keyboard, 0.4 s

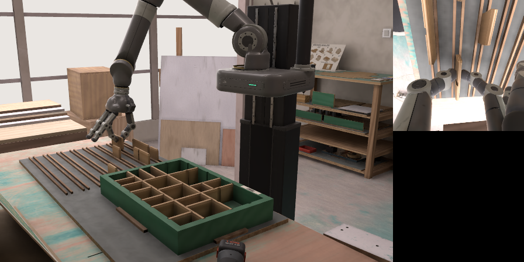R -315 431 1594, -9 99 -7, -81 -11 -58, 2, tips 0 -14 175, 30 116 164, 0 11 177, -30 114 166. Base. Camera 502, 0 25 97, 100 0 0

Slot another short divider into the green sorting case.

> d7 r68 s10 x2 thumb 0 -1 1 index 0 -7 4 ring 0 -3 2
